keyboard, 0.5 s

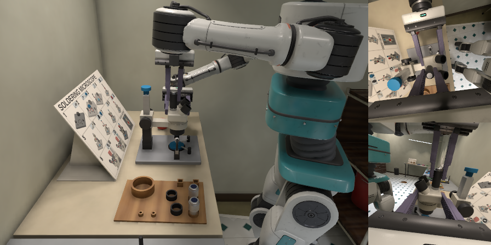R -15 371 872, 2 13 -99, -100 -2 -2, 70. L -29 307 847, -2 100 1, 100 2 -3, 27. Base. Camera 535, 1 43 90, 100 -3 0

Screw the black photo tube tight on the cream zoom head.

R> x10 L> k1 e58 x27
